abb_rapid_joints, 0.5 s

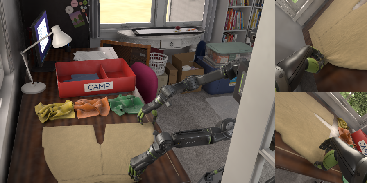R joints 58 21 -58 81 28 -75 48, 620 -91 29, 3 1 -100, 100 2 3, 54, tips 15 12 125, 21 80 126, 4 82 126, -13 80 122, -28 81 110. L joints 72 18 -39 21 45 -51 -5, 734 323 17, 0 0 -100, -100 -1 0, 0, tips 19 -46 120, 25 -60 126, 5 -59 125, -12 -53 122, -28 -55 109. Torso joints 334. Base. Camera 911 1306 956, -14 -88 -45, -99 13 5
T_ROB_R: MoveAbsJ [58.0,20.5,-57.8,81.0,28.5,-75.0,48.0], vmax, fine, tool0;
T_ROB_R: g_MoveTo 54.1;
T_ROB_R: Set_thumb [15.0,11.8,124.7];
T_ROB_R: Set_index [20.9,79.9,126.3];
T_ROB_R: Set_middle [3.6,82.0,125.6];
T_ROB_R: Set_ring [-12.8,79.7,122.3];
T_ROB_R: Set_little [-28.1,81.2,110.5];
T_ROB_L: MoveAbsJ [71.6,17.7,-39.3,21.0,45.3,-50.5,-4.6], vmax, fine, tool0;
T_ROB_L: g_MoveTo 0.0;
T_ROB_L: Set_thumb [19.2,-46.5,120.1];
T_ROB_L: Set_index [25.4,-60.1,125.8];
T_ROB_L: Set_middle [4.6,-58.8,125.2];
T_ROB_L: Set_ring [-12.4,-53.0,121.9];
T_ROB_L: Set_little [-27.6,-55.0,109.4];
Set_torso [333.8];
Set_base [0.0,0.0,0.0];

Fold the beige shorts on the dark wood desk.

T_ROB_R: MoveAbsJ [57.8,20.3,-58.0,80.6,28.3,-74.6,48.0], vmax, fine, tool0;
T_ROB_R: g_MoveTo 59.8;
T_ROB_R: Set_thumb [15.0,9.3,124.7];
T_ROB_R: Set_index [20.6,84.2,126.1];
T_ROB_R: Set_middle [3.8,84.0,125.7];
T_ROB_R: Set_ring [-12.1,84.7,121.9];
T_ROB_R: Set_little [-27.5,86.8,109.4];
T_ROB_L: MoveAbsJ [71.6,17.6,-39.3,20.7,45.4,-50.5,-4.7], vmax, fine, tool0;
T_ROB_L: Set_thumb [19.5,-68.8,107.9];
T_ROB_L: Set_index [20.2,-39.0,116.8];
T_ROB_L: Set_middle [4.1,-49.1,121.0];
T_ROB_L: Set_ring [-12.4,-52.9,121.9];
T_ROB_L: Set_little [-27.5,-55.6,109.4];
Set_base [0.0,-0.1,0.0];
